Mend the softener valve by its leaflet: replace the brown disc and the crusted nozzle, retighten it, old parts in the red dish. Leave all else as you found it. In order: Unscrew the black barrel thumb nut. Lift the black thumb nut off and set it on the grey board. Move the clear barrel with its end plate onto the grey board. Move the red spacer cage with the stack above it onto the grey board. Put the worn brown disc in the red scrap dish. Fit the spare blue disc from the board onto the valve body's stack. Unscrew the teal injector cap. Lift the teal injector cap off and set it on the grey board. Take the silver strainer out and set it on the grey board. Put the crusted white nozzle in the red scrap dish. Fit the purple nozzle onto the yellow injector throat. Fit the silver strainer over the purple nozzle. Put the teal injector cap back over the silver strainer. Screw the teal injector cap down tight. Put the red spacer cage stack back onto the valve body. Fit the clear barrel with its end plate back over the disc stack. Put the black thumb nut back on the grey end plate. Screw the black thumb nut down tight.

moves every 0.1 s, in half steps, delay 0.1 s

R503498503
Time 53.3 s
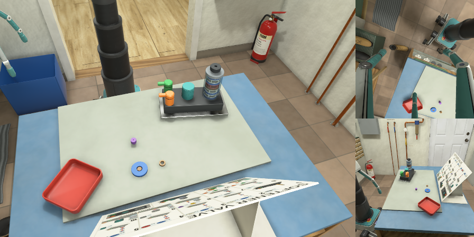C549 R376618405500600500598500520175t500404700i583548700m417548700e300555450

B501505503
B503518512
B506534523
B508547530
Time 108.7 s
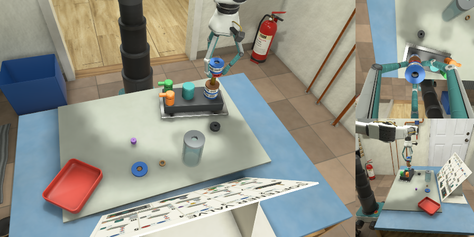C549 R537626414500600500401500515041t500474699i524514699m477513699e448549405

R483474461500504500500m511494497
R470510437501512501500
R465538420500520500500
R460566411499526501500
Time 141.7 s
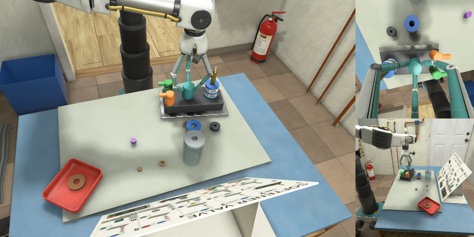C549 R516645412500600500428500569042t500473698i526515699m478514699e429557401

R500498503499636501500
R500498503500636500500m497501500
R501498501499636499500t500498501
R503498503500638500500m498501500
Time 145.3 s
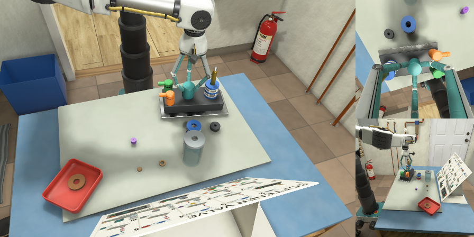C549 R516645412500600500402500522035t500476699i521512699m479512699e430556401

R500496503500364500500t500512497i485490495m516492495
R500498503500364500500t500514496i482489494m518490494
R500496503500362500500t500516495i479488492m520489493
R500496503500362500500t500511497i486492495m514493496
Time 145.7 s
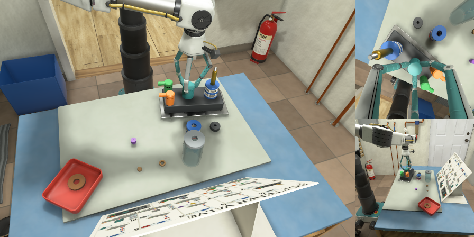C549 R516645412500600500412500452034t500477699i521512699m480512699e430554400

R500496503500362500500i486491495
R500496503500364500500t500512497i484490495m516492495
R500498503500364500500t500511497i486491495m514492495
R501498501500362500500
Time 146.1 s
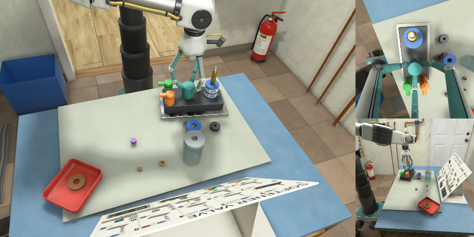C549 R516645412500600500486500401035t500477699i521512699m480512699e430551400

R501496501500362500500
R501496501500362500500
R500496503500370500500
R500498503500408500500
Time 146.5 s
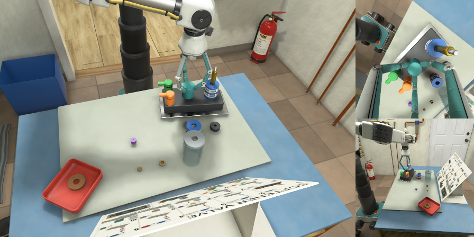C549 R516645412500600500562500421035t500477699i520512699m479512699e431550400

hold
hold
hold
hold
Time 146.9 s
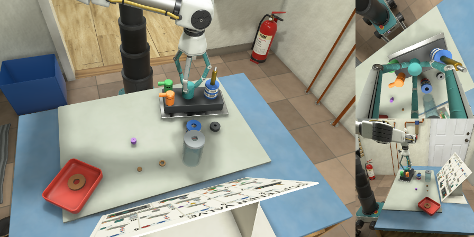C549 R516645412500600500570500429035t500477699i521512699m479513699e431549400

Rt500508498i490493497m511495497
Rt500503499i496498499m504498499
R501496501499502501500t500499500i501500500m499500500
R501498501499510501500t500499500i501501500m499500500
R501498501500548500500t500498500i501501500m498501500
R501498501500590500500t500498500i502501500m498501500
R501498501500622500500t500496500i503502500m497502500
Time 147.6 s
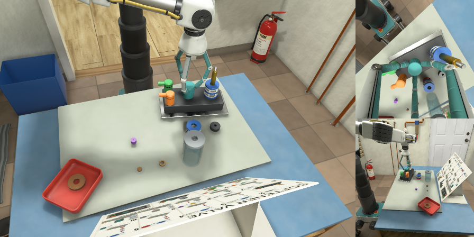C549 R516645412500600500551500414041t500474699i523514699m477514699e431550400

R501498504500634500500e497502500
R501498504500636500500i502501500m498501500
R501498504500636500500t500499500
R500498503500636500500m499500500
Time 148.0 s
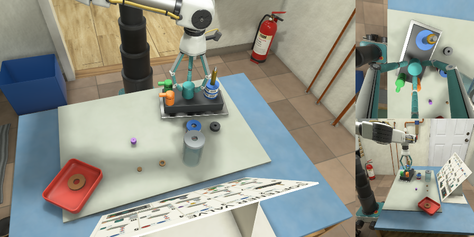C549 R516645412500600500464500407047t500470699i526515700m474515699e431550400

R501500501500638500500i501500500
R501498501499638501500t500499500
R501498501499638501500
R501498504499636501500
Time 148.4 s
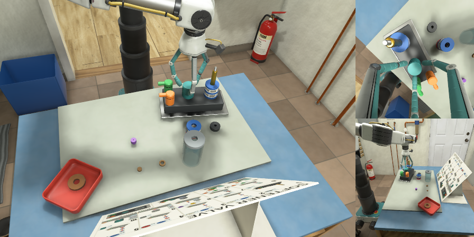C549 R516645412500600500407500464048t500470699i526515700m474515699e430552400

R500498503500636500500
R500498503499636499500
R501498501499638499500
R503498503500638500500
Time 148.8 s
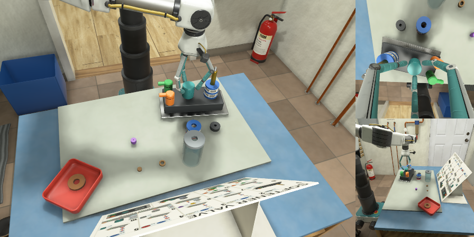C549 R516645412500600500406500535048t500469699i526515700m474515699e429555401

R503498503500638500500
R500500503499636501500
R500498503499636501500
R501498504500636500500
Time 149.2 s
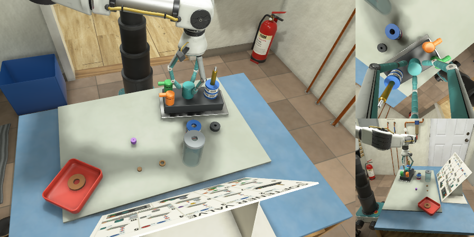C549 R516645412500600500462500592048t500469699i526515700m474515699e429558401

R503498503500636500500
R501498501500638500500
R501498501500638500500
R500498503500638500500
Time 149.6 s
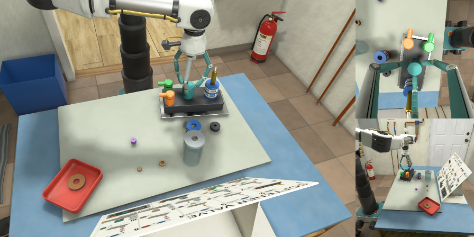C549 R516645412500600500551500586048t500469699i526515700m474515699e428562402

R500498503500628500500
R501498501500590500500
R503500503500548500500
R503498503
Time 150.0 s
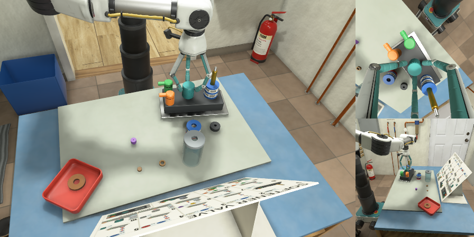C549 R516645412500600500587500550048t500469699i526515700m474515699e428565403

hold
hold
R501498501499498501500t500502500i497499500m502499500
Rt500504500i495498500m504498500
R501498501500496500500
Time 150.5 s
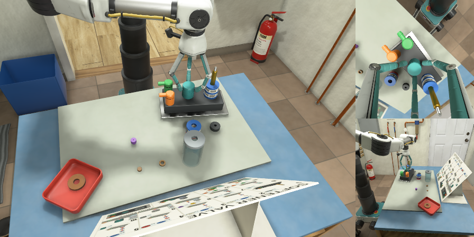C549 R516645412500600500587500550046t500470699i525515700m475515699e428565403

R500498503500490500500t500504500i496497500m504498500
R500498503500452500500t500504501m503498500
R500498503500410500500t500499501i499499500m501499500
R503498503500378500500t500505498i491495497m509495497
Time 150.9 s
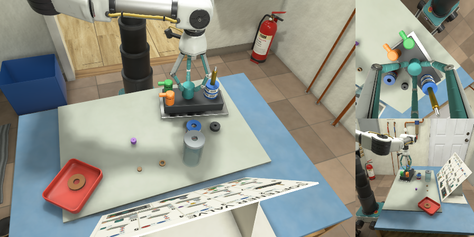C549 R516645412500600500578500563038t500475700i522513700m477513700e428564403

R501498501500366500500t500511496i484490494m517492494
R501498501500364500500t500516495i479487492m521489493
R501496501500364500500t500514496i481487493
R500496503500364500500
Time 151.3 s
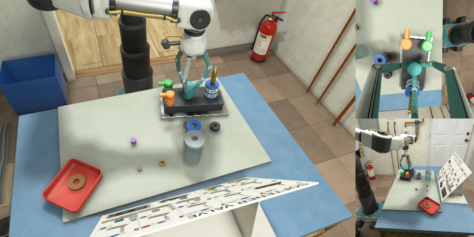C549 R516645412500600500510500600035t500476698i520513699m479511699e429560402

R501496504500362500500i481487493
R500496503500362500500
R501496501500362500500
R503496503500362500500
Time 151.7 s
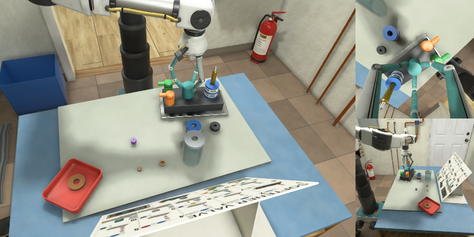C549 R516645412500600500433500574035t500476698i520512699m479511699e429557401

R503496503500362500500
R501496504499362499500
R500496503499364499500
R500496503500364500500
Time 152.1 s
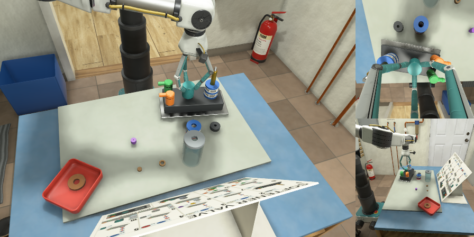C549 R516645412500600500400500491035t500476698i520512699m479511699e430554401

R503496503500364500500
R503496503500362500500
R501496504500362500500
R501496504500362500500
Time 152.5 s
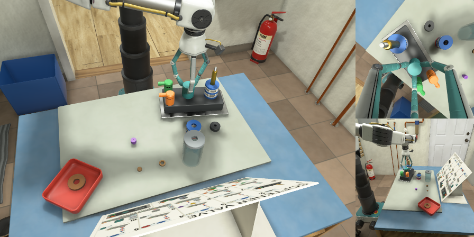C549 R516645412500600500439500421035t500476698i520512699m479511699e430552400

R501496504500362500500
R500496503500362500500
R500496503500364500500m521490493
R500496503500364500500
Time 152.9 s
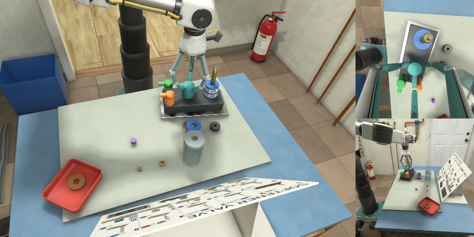C549 R516644412500600500517500402035t500476698i520512699m479511699e431550400

R501496504500370500500
R501498504500408500500
hold
hold
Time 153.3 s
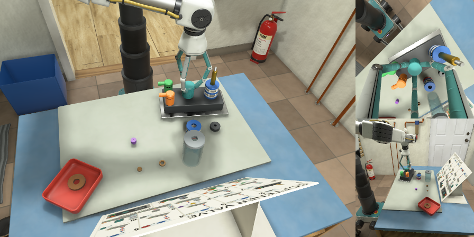C549 R516644412500600500570500428034t500476698i520512699m479511699e431549400

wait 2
Rt500510498i485490495m516493495
Rt500503500i495497499m505497499
Rt500499500i501500500m499500500
R500498503500508500500t500499500i501501500m499501500
R501498501500548500500t500498500i502501500m499501500
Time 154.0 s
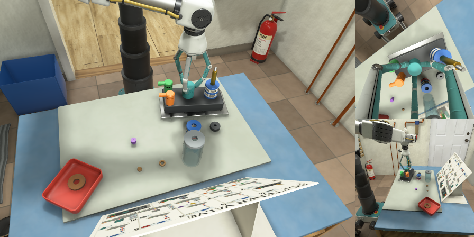C549 R516644412500600500570500428038t500475699i521514699m477513699e431549400

R501498501500592500500t500498500i502501500m499501500
R501498501500622500500t500497500i502501500m498501500
R500498503500634500500t500499500
R500498503500636500500t500499500i502501500m498501500e500502500
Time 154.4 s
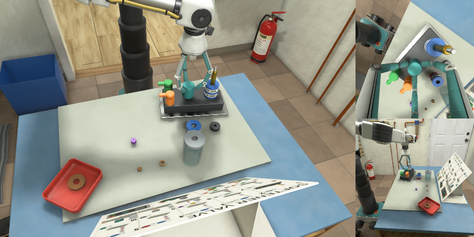C549 R516644412500600500514500401043t500472699i523515699m476514699e430550400

R500498503500636500500t500499500i502501500
R501498501500636500500t500498500i502500500
R501498501500638500500i502500500m499501500
R501498501500638500500
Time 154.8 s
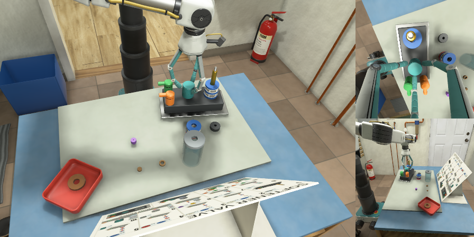C549 R516644412500600500437500422047t500470699i526515699m474515699e430551400

R501498501500638500500t500499501
R500498503500636500500
R500498503500636500500
R501498504500636500500
